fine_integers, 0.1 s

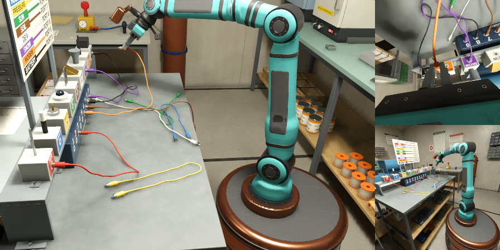R 707 -376 1035, 62 -5 -78, 9 100 0, 13. Base. Camera 594 1147 1521, -10 -86 -51, -99 10 4
70668,-37607,103462,1082,24660,-359,1319,0,0,0

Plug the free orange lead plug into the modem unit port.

77726,-37013,98915,-14,24459,59,35,18,-1,2
